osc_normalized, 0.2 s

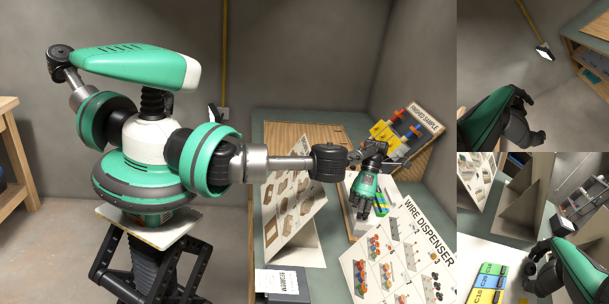R 427 -547 101, 0 0 -100, -100 -10 0, 40, tips 15 19 124, 24 74 125, 6 74 126, -10 41 65, -22 40 58. L 404 289 250, 1 -1 -100, -83 -56 0, 38, tips 15 -10 124, 16 -83 126, 7 -44 74, -10 -41 66, -21 -39 59. Base. Camera -586 -634 826, 74 46 -49, 54 -84 3

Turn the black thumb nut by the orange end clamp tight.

[0.001, -0.003, 0.001, 0.000, 0.000, 0.396, 0.17, 0.000, 0.000, 0.000, 0.000, 0.000, 0.000, 0.000, 0.000, 0.000, 0.000, 0.000, 0.000, 0.000, 0.000, 0.000, 0.000, 0.000, 0.000, 0.000, 0.000, 0.000, 0.21, 0.000, 0.000, 0.000, 0.000, 0.000, 0.000, 0.000, 0.000, 0.000, 0.000, 0.000, 0.000, 0.000, 0.000, 0.000, 0.000, 0.000, 0.000]
